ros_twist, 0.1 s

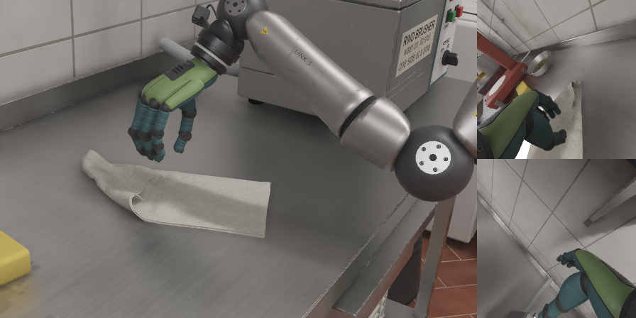R 663 -40 1239, 0 0 -100, 100 2 0, 96, tips 15 -12 123, 21 106 124, 4 106 125, -13 107 122, -28 104 102. L 616 318 918, 1 1 -100, -74 -68 -1, 31, tips 15 -25 124, 21 -70 126, 4 -70 125, -13 -66 122, -28 -68 109. Camera 288 1147 1313, 23 -88 -42, -96 -28 7

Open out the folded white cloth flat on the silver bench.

right_twist: {linear: {x: 0.000, y: 0.000, z: 0.000}, angular: {x: 0.00, y: 0.00, z: 0.00}}
right_gripper: {position: 0.096}
right_thumb: {thumb_x: 0.000, thumb_y: 0.000, thumb_z: 0.000}
right_index: {index_x: 0.000, index_y: 0.000, index_z: 0.000}
right_middle: {middle_x: 0.000, middle_y: 0.000, middle_z: 0.000}
right_ring: {ring_x: 0.000, ring_y: 0.000, ring_z: 0.000}
right_little: {little_x: 0.000, little_y: 0.000, little_z: 0.000}
left_twist: {linear: {x: 0.000, y: 0.000, z: 0.000}, angular: {x: 0.00, y: 0.00, z: 0.00}}
left_gripper: {position: 0.029}
left_thumb: {thumb_x: 0.000, thumb_y: 0.000, thumb_z: 0.000}
left_index: {index_x: 0.000, index_y: 0.000, index_z: 0.000}
left_middle: {middle_x: 0.000, middle_y: -0.019, middle_z: 0.001}
left_ring: {ring_x: 0.000, ring_y: 0.015, ring_z: 0.000}
left_little: {little_x: 0.000, little_y: 0.022, little_z: 0.000}
